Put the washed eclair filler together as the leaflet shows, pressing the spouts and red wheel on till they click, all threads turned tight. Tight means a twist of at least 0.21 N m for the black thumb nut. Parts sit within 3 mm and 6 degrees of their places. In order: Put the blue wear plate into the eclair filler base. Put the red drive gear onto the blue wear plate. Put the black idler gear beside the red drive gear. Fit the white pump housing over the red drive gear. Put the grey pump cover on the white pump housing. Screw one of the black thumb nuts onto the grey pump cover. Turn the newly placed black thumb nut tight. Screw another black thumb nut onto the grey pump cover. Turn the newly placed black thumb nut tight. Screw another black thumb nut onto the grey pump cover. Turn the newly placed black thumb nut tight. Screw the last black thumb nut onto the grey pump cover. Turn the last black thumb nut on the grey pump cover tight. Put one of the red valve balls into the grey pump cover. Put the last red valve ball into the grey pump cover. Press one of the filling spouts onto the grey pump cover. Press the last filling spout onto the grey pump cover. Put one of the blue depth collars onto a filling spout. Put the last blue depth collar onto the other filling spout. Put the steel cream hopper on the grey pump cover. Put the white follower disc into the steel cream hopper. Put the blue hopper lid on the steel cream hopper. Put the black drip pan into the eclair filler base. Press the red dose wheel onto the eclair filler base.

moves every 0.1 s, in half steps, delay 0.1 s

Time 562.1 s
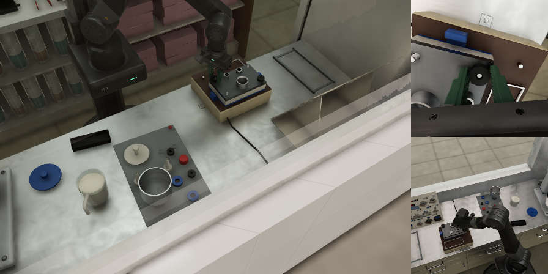C553 R515745507501600500425501567028e455622539

R498500498500542500500
R498500498498520500500
hold
hold
R498500498500510498500
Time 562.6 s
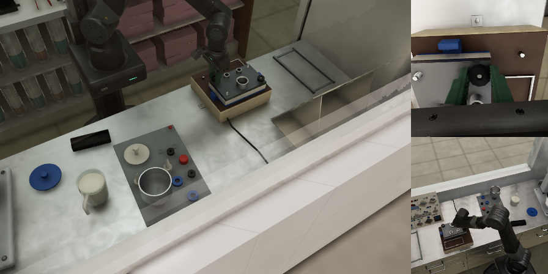C553 R515745507500600500444501583028e455623539

R498500498500518498500
hold
R500500498500504500500
hold
hold
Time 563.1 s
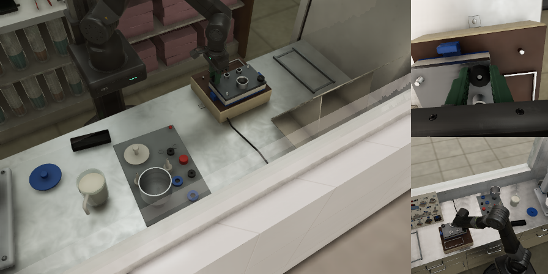C553 R515745507500600500452500588027e455623539

R500498498498508498500
R500498498498516498500
R500498498500514498500
hold
hold
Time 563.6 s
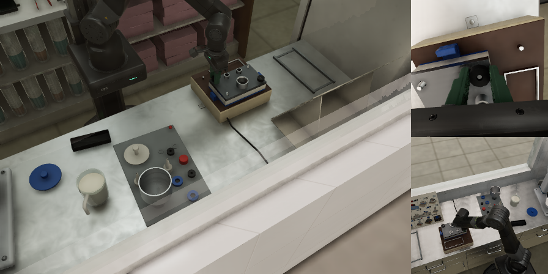C553 R515745507501600500460500592026e455622539

R500498498498508500500
R500498498498516500500
hold
R500498498500504498500
hold
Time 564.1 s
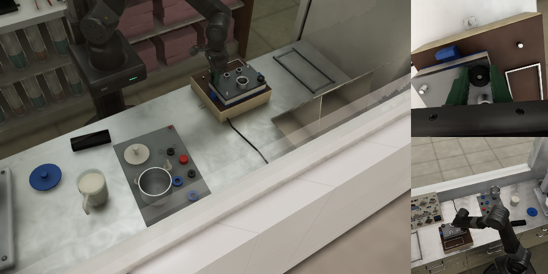C553 R515745507500600500467500594026e455622539

hold
R498498500500500500500
hold
hold
hold
R498498500500500500510
R498498500500500500509
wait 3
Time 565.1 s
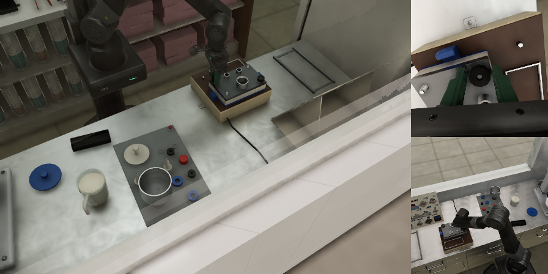C553 R515745507501600500467500594035e455622539

hold
R498500500500484500500
R500500500500446498500
R500498498500414498500
R498498500500402500500
R498498500498402500500
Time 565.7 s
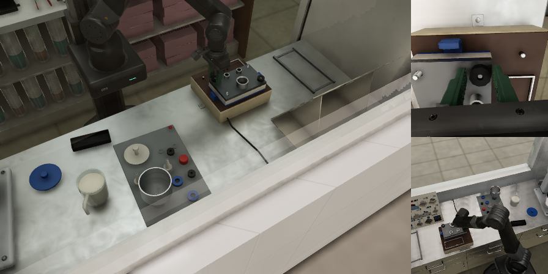C553 R515745507501600500436501577035e455622539

R498500502498402500500
R498498502500400500500
R498498500500400500500
R496498500500400500500
R496498500500400500500
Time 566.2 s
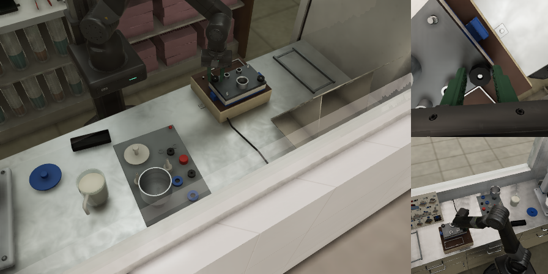C553 R515745507501600500400501503035e455623539

R498498500500416500500
R498500500498454500500
hold
hold
hold
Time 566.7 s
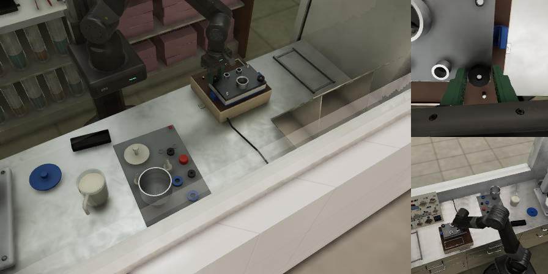C553 R515745507501600500420500439035e455623539

R498498500500500500465
hold
hold
hold
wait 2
R496498500500506500500
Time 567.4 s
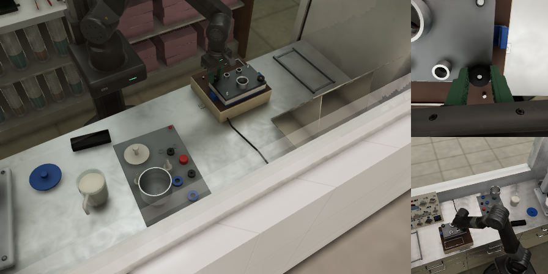C553 R515745507501600500420500440028e455623539

R496498500500518500500
R496498500500530500500
R496498500500534500500
R496498500500530500500
R498498500500520500500
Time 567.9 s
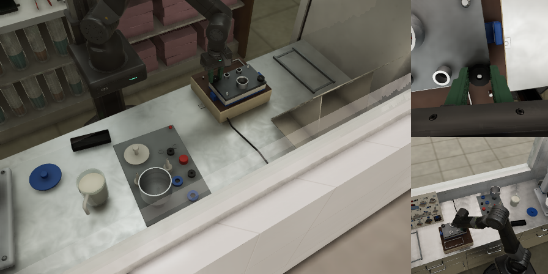C553 R515745507500600500409500458027e455623539

R498498500500514500500
R498498500500510500500
R496498500500510500500
R496498500500512500500
R496498500500516500500
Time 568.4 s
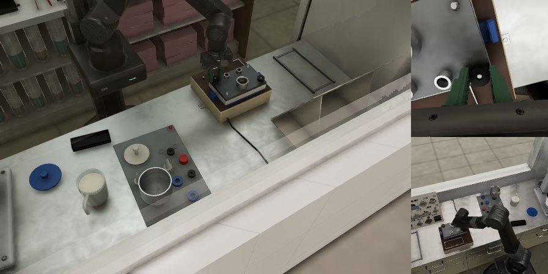C553 R515745507500600500405500469026e455623539

R496498500500524500500
R496498500500530500500
R496498500500534500500
R496498500500532500500
R496498500500524500500
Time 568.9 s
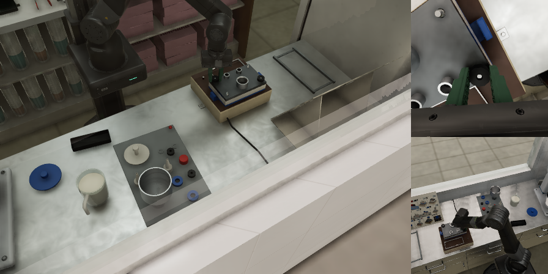C553 R515745507500600500400500492026e455623539

R496498500500516500500
R496498500500514500500
R496498500500514500500
R498498500500496500500
hold
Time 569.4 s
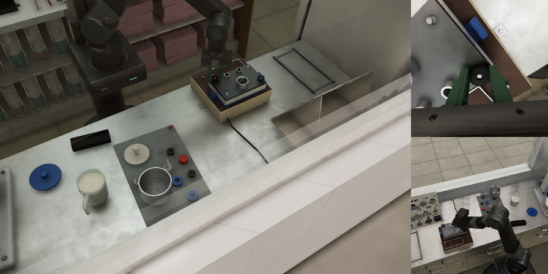C553 R515745507500600500400500503026e455623539

hold
hold
hold
R498498500500508500500
R498498500500516500500
R498498500500514500500
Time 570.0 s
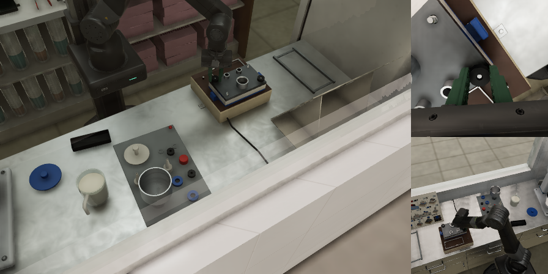C553 R515745507500600500400500503026e455623539

R498498500500496500500
hold
hold
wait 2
R498498500500498500513
hold
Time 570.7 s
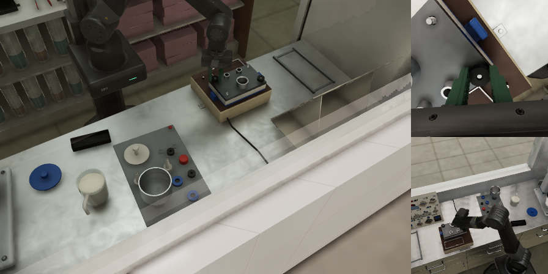C553 R515745507500600500400500504026e455623539

hold
hold
R496492502
R496468502
R494446496500496500500
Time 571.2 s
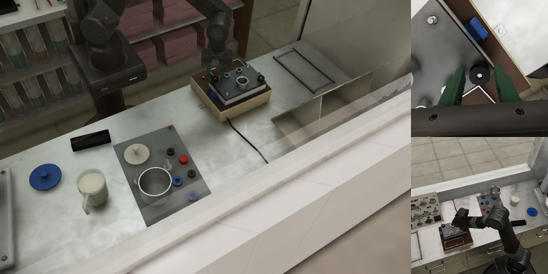C553 R515743507500600500400500503039e455623539

R485440481500488500500
R473450458500476500500
R455474425500456500500
R441498397500440500500
R434514387500434500500
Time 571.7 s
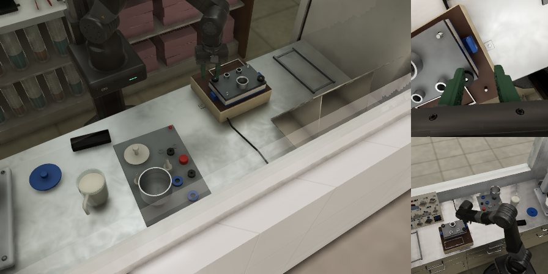C553 R508732495500600500403500477039e446618537

R432524387500432500500
R432530387498432500500
R434534387498432500500
R436540389498432500500
R436546391498434500500
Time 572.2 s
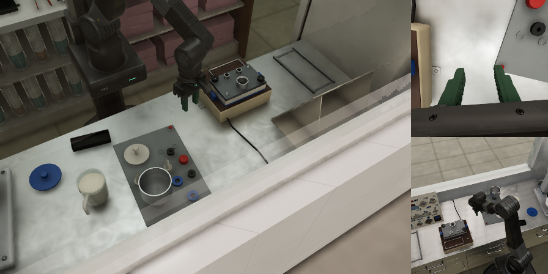C553 R492739467501600500431501428039e444621521

R438550395498438500500
R443554406498444502500
R459554431498458502500
R475546458498472500500
R487526481
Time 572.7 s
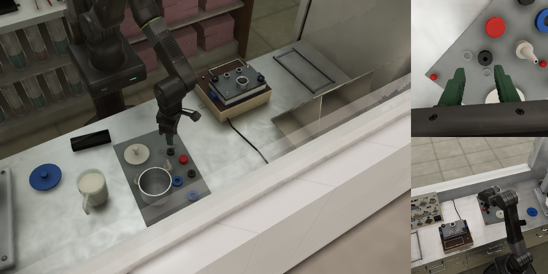C553 R477754440500600501479501402039e446631502

hold
hold
R500498502500500500500
R500500502
R500506502
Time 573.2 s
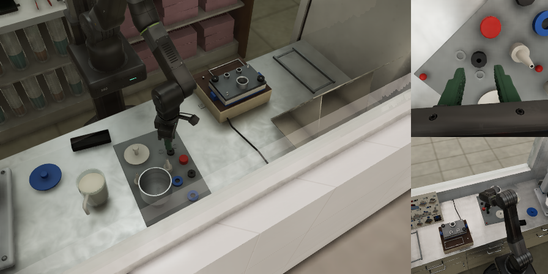C553 R476756439500600500483500402039e446633499

R498520504
R496536504500502502500
R496552504
R498558504
R498546504
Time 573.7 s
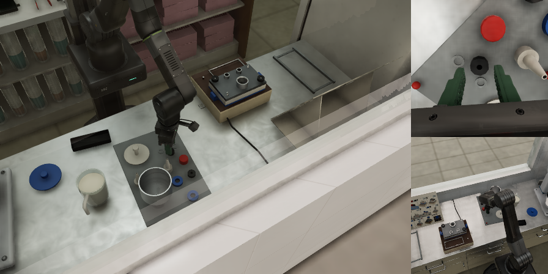C553 R475764439499600500482500402039e449636496

R498528502
hold
hold
R500498502
hold
hold
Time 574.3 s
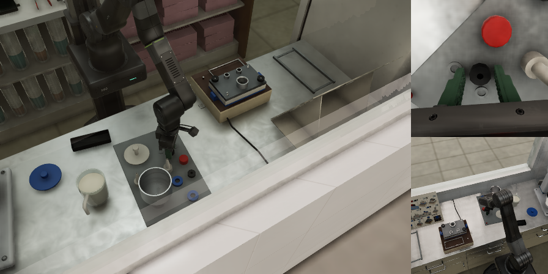C553 R475771439499600500482500402039e452640493

hold
hold
hold
R500498502500500500461
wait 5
R500492500
R500470500
